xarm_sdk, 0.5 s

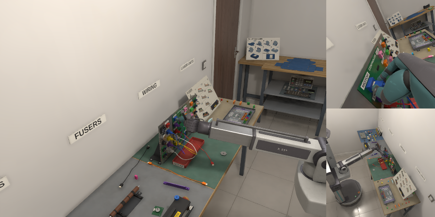R 860 -110 1119, 85 -30 -43, -35 -94 -4, 0, tips 18 37 122, 16 62 122, 7 32 70, -8 29 64, -17 31 56. Base. Camera 409 1231 1964, 34 -81 -47, -93 -35 -6
arm.set_servo_cartesian([859.8, -110.4, 1118.7, -175.0, -64.7, -24.8])
arm.set_gripper_position(0)
arm.move_thumb(17.9, 37.0, 121.6)
arm.move_index(15.7, 61.8, 122.1)
arm.move_middle(6.9, 32.3, 70.0)
arm.move_ring(-7.9, 29.1, 64.0)
arm.move_little(-17.1, 31.3, 56.4)
base.move(0.0, 0.0, 0.0)

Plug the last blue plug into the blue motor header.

arm.set_servo_cartesian([863.2, -111.6, 1119.0, -183.2, -66.7, -11.7])
arm.move_thumb(22.7, 57.4, 111.9)
arm.move_index(18.2, 43.4, 116.3)
arm.move_middle(6.8, 32.2, 70.7)
arm.move_ring(-8.2, 29.1, 62.8)
arm.move_little(-16.8, 31.6, 56.8)
